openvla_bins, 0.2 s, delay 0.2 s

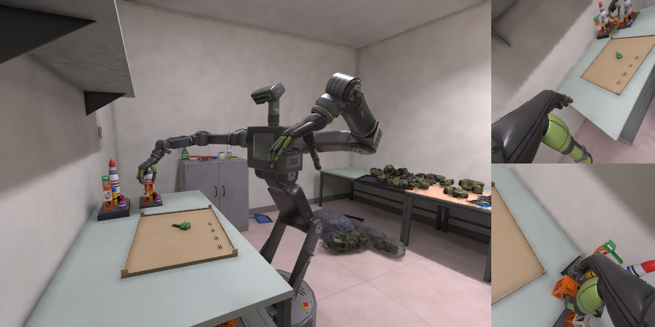R -539 102 1238, 2 99 14, -70 11 -70, 29, tips 15 24 124, 24 68 125, 7 68 125, -10 42 56, -22 42 51. L 133 5 596, -1 99 15, 100 2 -4, 96, tips 15 12 123, 21 -106 124, 4 -106 125, -13 -107 122, -28 -104 102. Base. Camera 459, 0 -99 -15

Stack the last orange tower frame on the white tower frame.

112 120 152 128 151 132 39 128 128 128 128 128 128 128 128 128 128 128 128 128 128 128 128 128 128 128 128 128 255 128 128 128 128 128 128 128 128 128 128 128 128 128 128 128 128 128 128
